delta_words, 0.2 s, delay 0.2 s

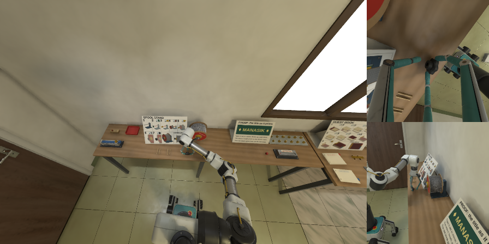R 36 1096 475, 0 100 -10, -6 -10 -99, 46, tips 0 -28 200, 26 14 200, -26 14 200. Base. Camera 1905, 0 79 61, 100 0 0

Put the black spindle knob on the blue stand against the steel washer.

R down 8 near 1 tipnear 7 tipleft 1 close 15t500499500i486499497m513498497 B500500500
